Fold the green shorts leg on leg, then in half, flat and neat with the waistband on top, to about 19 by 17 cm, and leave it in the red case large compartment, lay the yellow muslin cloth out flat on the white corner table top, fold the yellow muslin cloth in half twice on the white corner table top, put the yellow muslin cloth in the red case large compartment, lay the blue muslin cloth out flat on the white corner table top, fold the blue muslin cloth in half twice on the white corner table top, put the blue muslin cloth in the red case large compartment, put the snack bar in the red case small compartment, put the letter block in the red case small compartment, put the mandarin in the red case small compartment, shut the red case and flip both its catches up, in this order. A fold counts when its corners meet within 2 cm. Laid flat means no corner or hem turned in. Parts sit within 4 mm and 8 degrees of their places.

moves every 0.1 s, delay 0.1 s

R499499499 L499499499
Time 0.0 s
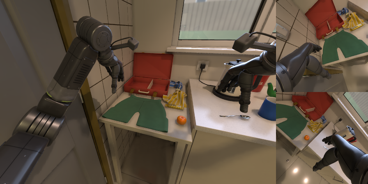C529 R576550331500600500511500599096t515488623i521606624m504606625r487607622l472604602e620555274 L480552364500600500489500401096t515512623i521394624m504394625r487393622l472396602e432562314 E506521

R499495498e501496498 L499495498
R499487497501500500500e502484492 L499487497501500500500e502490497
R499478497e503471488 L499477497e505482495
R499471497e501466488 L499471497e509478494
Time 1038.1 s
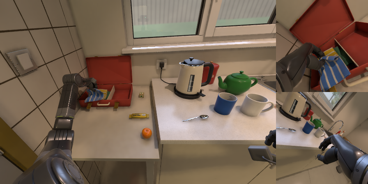C532 R595581297525591534554458573020t515529624i523564625m506565625r490540566l479539560e625557205 L420599426503595530493530405000t515459622i524445625m505446624r490457556l478458551e419598321 E543528

L500501507
L500501506501501500500
L500500504
L500500503501500500500
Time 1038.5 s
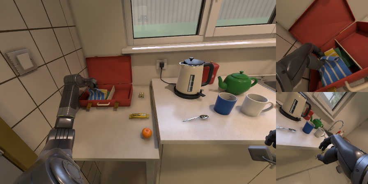C532 R595581297525591534554458573020t515529624i523564625m506565625r490540566l479539560e625557205 L420600429503595531492532405000t515459622i524445625m505446624r490457556l478458551e419597323 E543528

L500499501501500500500
hold
hold
hold
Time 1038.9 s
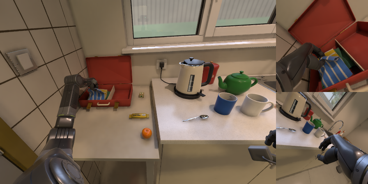C532 R595581297525591534554458573020t515529624i523564625m506565625r490540566l479539560e625557205 L420600430503595532492532406000t515459622i524445625m505446624r490457556l478458551e419597323 E543528

hold
L501499500
L501499502
L501499504501500500500
L500499505502500500500
L500500505
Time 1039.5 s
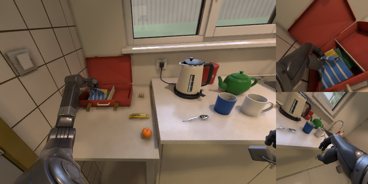C532 R595581297525591534554458573020t515529624i523564625m506565625r490540566l479539560e625557205 L420600432503594533492533406000t515459622i524445625m505446624r490457556l478458551e420597323 E543528

L500500505501500500500
L501499505502500500500
L501499505
L501500505502500500500
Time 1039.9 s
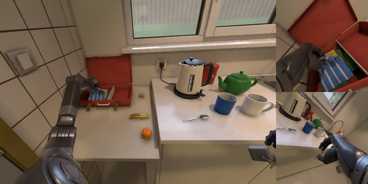C532 R595581297525591534554458573020t515529624i523564625m506565625r490540566l479539560e625557205 L420601434503594535492535407000t515459622i524445625m505446624r490457556l478458551e421596324 E543528

L500499505
L501500505
L501499505501500500500
L501499504502500500500
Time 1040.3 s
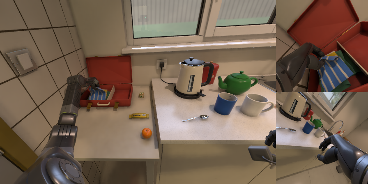C532 R595581297525591534554458573020t515529624i523564625m506565625r490540566l479539560e625557205 L420601437503593536492536407000t515459622i524445625m505446624r490457556l478458551e422595326 E543528

L500499502
hold
hold
L501498499
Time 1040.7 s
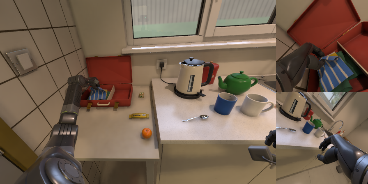C532 R595581297525591534554458573020t515529624i523564625m506565625r490540566l479539560e625557205 L420602438503593537492538408000t515459622i524445625m505446624r490457556l478458551e422595326 E543528

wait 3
L500499500
L500500501
L500501501
L500502502
L500503503501500500500
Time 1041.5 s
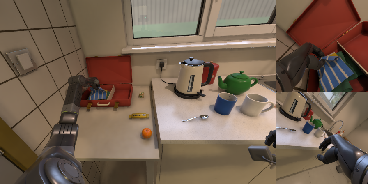C532 R595581297525591534554458573020t515529624i523564625m506565625r490540566l479539560e625557205 L420602439503593537492538408000t515459622i524445625m505446624r490457556l478458551e422594327 E543528

L500503503
L501503503
L501503503
L501503503
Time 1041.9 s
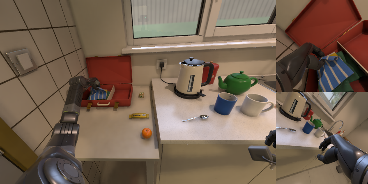C532 R595581297525591534554458573020t515529624i523564625m506565625r490540566l479539560e625557205 L420604441504592538492538408000t515459622i524445625m505446624r490457556l478458551e423594327 E543528

L500503502501500500500
L500503502
L500503503
L500503503501500500500
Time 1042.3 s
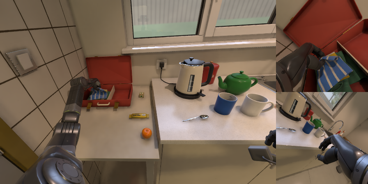C532 R595581297525591534554458573020t515529624i523564625m506565625r490540566l479539560e625557205 L420606442504592539492539408000t515459622i524445625m505446624r490457556l478458551e424594328 E543528

L500503503
L501504502
L501503502501500500500
L500503502
